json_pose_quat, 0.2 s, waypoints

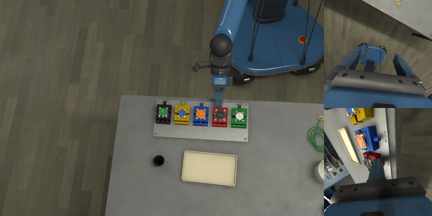R 600 -443 888, 66 -14 -74, -72 16 -67, 0. L 529 -23 1057, 1 -1 -100, 1 -100 1, 94. Camera 1077 -574 2218, -35 -6 -94, 13 99 -11
{"right": {"position": [0.600, -0.443, 0.888], "rotation": [0.228, -0.584, 0.728, -0.277], "gripper": 0.000}, "left": {"position": [0.529, -0.023, 1.057], "rotation": [0.006, 1.000, 0.003, 0.005], "gripper": 0.094}}

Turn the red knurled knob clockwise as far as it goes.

{"right": {"position": [0.598, -0.446, 0.892], "rotation": [0.223, -0.584, 0.730, -0.277], "gripper": 0.001}, "left": {"position": [0.530, -0.026, 1.057], "rotation": [0.005, 1.000, 0.004, 0.005]}}
